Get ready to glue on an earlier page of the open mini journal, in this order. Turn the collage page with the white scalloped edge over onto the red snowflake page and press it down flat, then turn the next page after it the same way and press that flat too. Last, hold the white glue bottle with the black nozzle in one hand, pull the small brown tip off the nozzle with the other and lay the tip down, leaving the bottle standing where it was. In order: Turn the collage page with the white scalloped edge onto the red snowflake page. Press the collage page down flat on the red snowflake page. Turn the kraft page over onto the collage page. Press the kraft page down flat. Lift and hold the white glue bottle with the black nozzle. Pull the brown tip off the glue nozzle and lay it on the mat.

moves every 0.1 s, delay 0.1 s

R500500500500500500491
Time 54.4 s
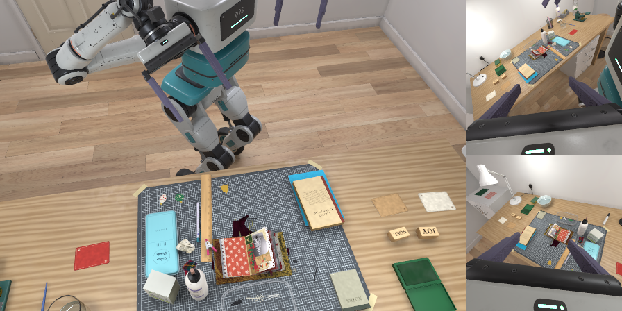C553 R482631388556566449419528448128e386633427 L549639487479562424409516539128e594649583

R504506496499501501500
R511515491498503503477
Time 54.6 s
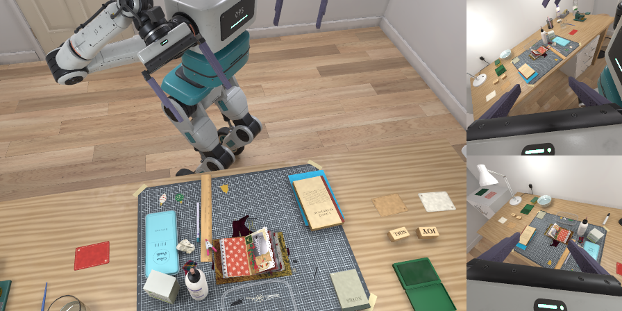C553 R483632387555566448419528449128e386632427 L549639487479562424409516539128e594649583

R518526486498504504500
R523534481497505506463
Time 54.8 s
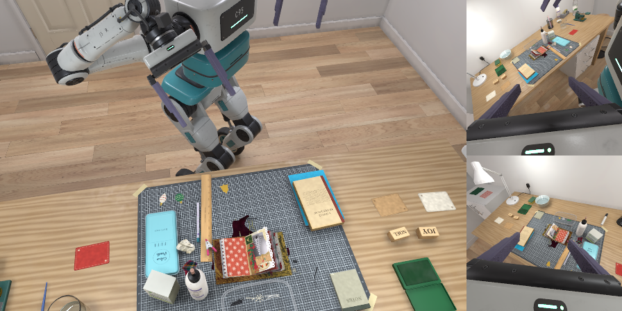C553 R487637384551567446416524451111e388631424 L549639487479562424409516539128e594649583

R526537479496506506500
R527538478495507506486
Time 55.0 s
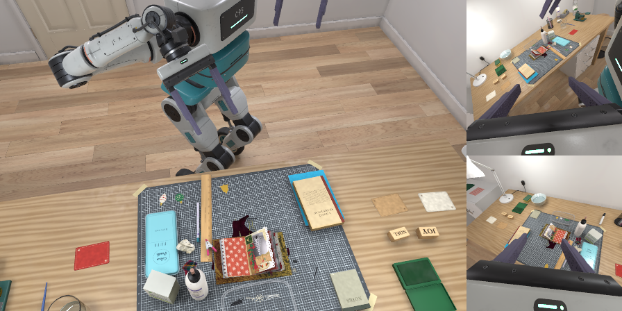C553 R492645379545568442413519454091e394631418 L549639487479562424409516539128e594649583

R526538478495507506500
R527537478495507507485
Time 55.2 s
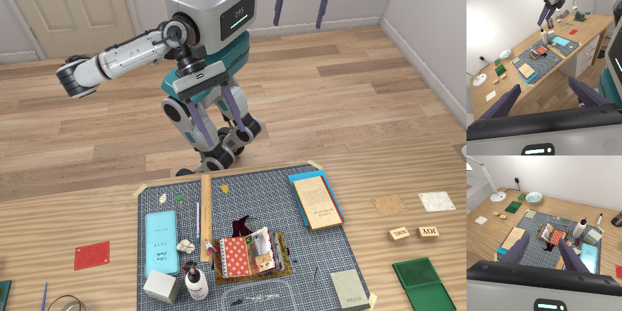C553 R498653374539568437410513458077e402635410 L549639487479562424409516539128e594649583

R527537478495507507500
R527538478496507506486
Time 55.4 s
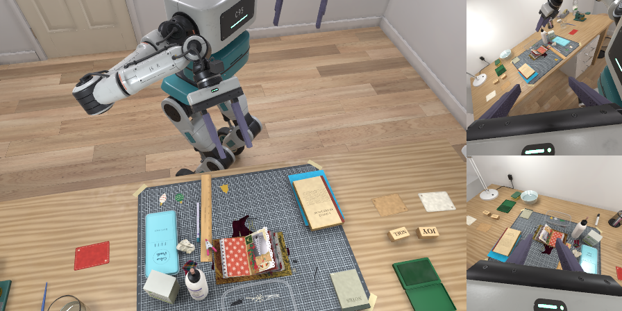C553 R504662370532567434408507462062e414644402 L549639487479562424409516538128e594649583

R526538478496507506500e544532484
R526538478495507507486
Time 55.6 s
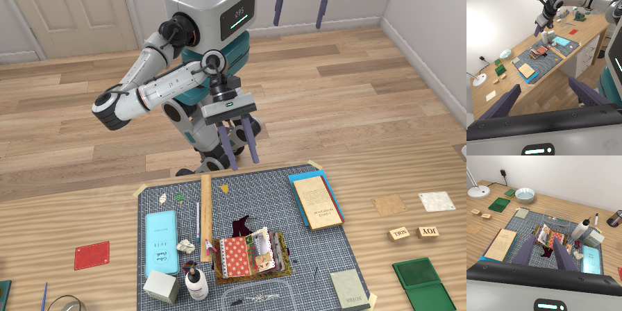C553 R510670365526567430406502467048e423651399 L549639487479562424409516538128e594649583

R526537478494506507500
R526537478495506507485
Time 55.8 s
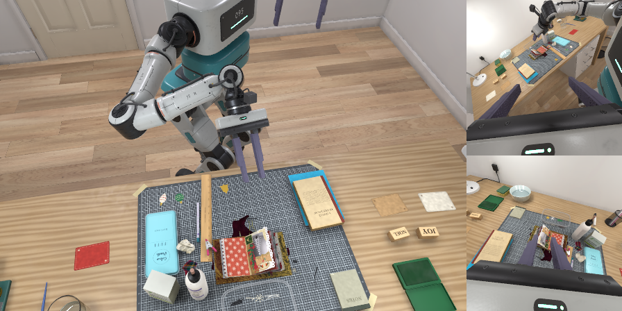C553 R516678360519566427404495471034e432657397 L549639487479562424409516539128e594649583

R526537478495507507500
R527537478495507506489
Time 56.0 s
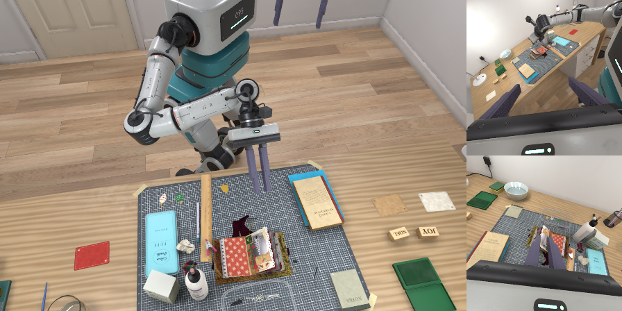C553 R521687355511564424403489477019e442663397 L549639487479562424409516538128e594649583

R526536479495506506500
R524534480496506506495
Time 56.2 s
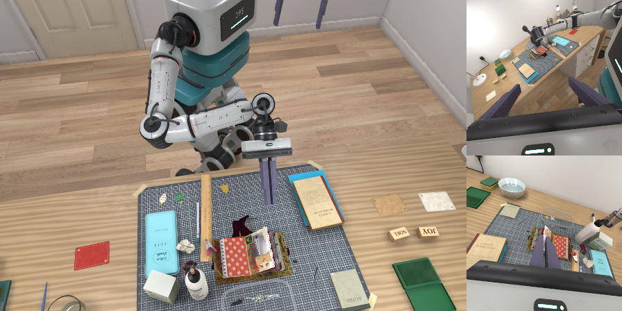C553 R527695351504562422403484482005e450667398 L549639487479562424409516538128e594649583

R521528484496505505500
R516520488497503504500
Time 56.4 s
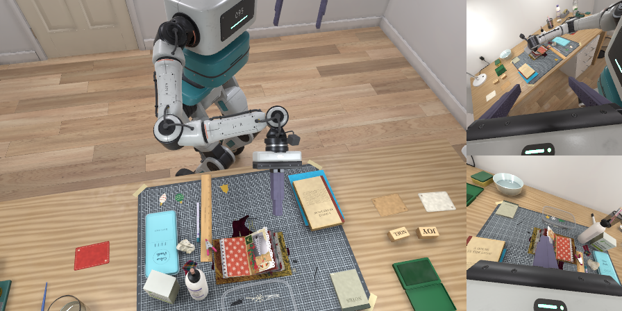C553 R532701347499560420403479486000e458670399 L549639487479562424409516538128e594649583

R509511492
R503504496499500500500
